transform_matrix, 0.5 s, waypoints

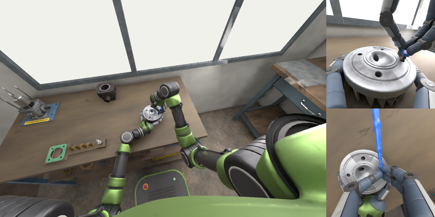R 527 -81 74, 3 -4 -100, -50 -86 2, 0, tips 0 -4 141, 12 11 146, -12 11 146. L 534 -37 27, 85 -49 -17, -50 -87 0, 126, tips 0 71 145, 12 -72 146, -12 -73 146. Base. Camera 103 -16 710, 56 -12 -82, -22 -98 0
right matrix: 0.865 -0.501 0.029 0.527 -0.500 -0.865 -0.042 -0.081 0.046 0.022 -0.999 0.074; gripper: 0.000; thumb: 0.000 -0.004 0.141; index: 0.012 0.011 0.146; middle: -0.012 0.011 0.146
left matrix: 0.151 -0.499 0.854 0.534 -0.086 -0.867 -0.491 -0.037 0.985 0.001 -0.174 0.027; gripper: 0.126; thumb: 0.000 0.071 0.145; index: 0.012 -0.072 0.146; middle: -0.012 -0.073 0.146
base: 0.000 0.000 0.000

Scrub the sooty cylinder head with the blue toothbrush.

right matrix: 0.869 -0.486 0.095 0.589 -0.492 -0.868 0.068 -0.075 0.049 -0.106 -0.993 0.074; thumb: 0.000 0.017 0.128; index: 0.012 -0.010 0.136; middle: -0.012 -0.009 0.136
left matrix: 0.146 -0.497 0.855 0.533 -0.085 -0.867 -0.490 -0.036 0.986 -0.001 -0.168 0.027; gripper: 0.112; thumb: 0.000 0.036 0.150; index: 0.012 -0.037 0.151; middle: -0.012 -0.041 0.152
base: 0.001 0.000 0.000
